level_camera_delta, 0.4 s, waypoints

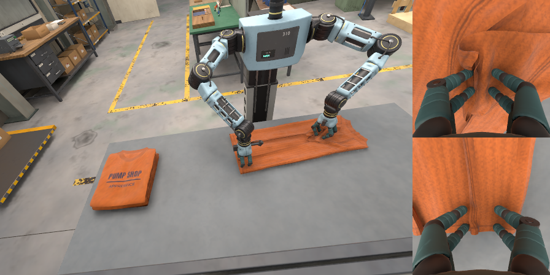R 87 817 610, 0 100 0, 11 0 -99, 45, tips 19 -31 131, 19 30 131, -19 30 131, -19 -31 131. L 526 816 744, 0 100 0, 66 0 -75, 29, tips 18 25 130, 19 -21 129, -19 -19 129, -19 21 129. Base. Camera 1635, -10 71 70, 99 13 0

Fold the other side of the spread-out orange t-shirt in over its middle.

R499501504500500500516t500495500i500511500m500511500r500494500 L497501504500500500539t500518501i500476502m500474502r500524502 B500500500
